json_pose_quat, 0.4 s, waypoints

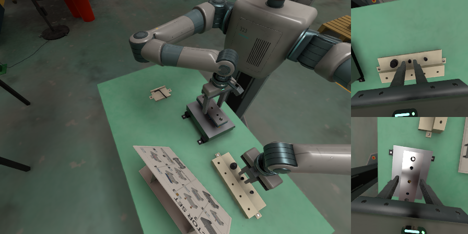R 406 20 132, 0 0 -100, 93 -36 0, 72. L 553 305 58, 0 0 -100, 35 94 0, 26. Base. Camera 843 190 741, -39 -37 -84, -67 74 -1
{"right": {"position": [0.406, 0.020, 0.132], "rotation": [0.000, -0.826, -0.564, 0.001], "gripper": 0.072}, "left": {"position": [0.553, 0.305, 0.058], "rotation": [0.001, -0.180, -0.984, 0.002], "gripper": 0.026}, "base": [0.000, 0.000, 0.000]}

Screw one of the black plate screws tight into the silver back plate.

{"right": {"rotation": [-0.001, -0.826, -0.564, 0.000]}, "left": {"position": [0.554, 0.305, 0.039]}}
